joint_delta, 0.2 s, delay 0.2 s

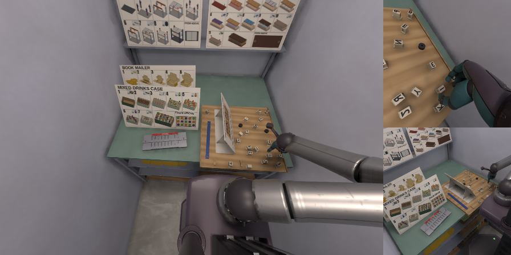R joints 93 58 55 125 59 -44 -69, 357 -290 110, 1 13 -99, 48 -87 -11, 22, tips 15 21 124, 15 73 125, 6 43 74, -10 40 66, -22 39 60. Torso joints 820. Base. Head 3 57. Camera 10 155 843, 54 3 -84, 5 -100 0

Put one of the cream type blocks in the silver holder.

R403569471468513266743501t500499500i500500500m500500500r500500500l500500500 B500500500
